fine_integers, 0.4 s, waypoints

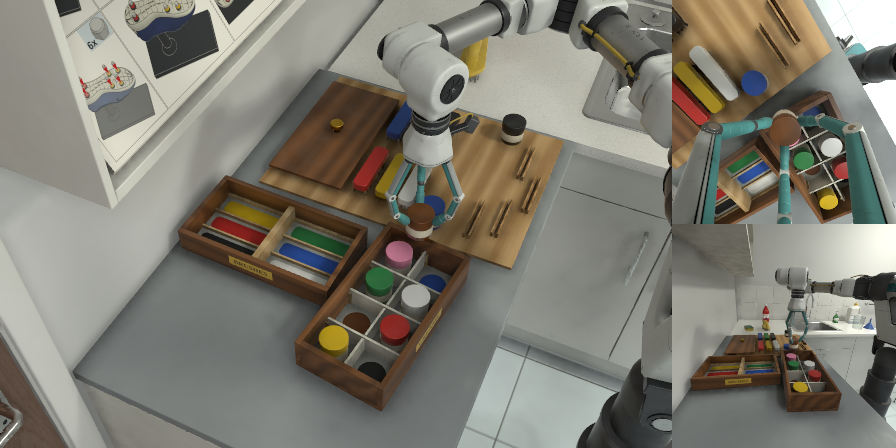R 421 -212 126, 0 -1 -100, -25 97 -1, 42, tips 0 -26 199, 25 15 199, -23 15 199. Base. Camera 301 682 1087, 20 -64 -74, -96 -29 0
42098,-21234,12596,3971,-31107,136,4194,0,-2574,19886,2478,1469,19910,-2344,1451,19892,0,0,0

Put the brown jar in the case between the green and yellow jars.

48368,-3462,12629,3983,-31158,42,2784,0,-749,19371,36,-87,19094,-37,27,19126,10,-22,2
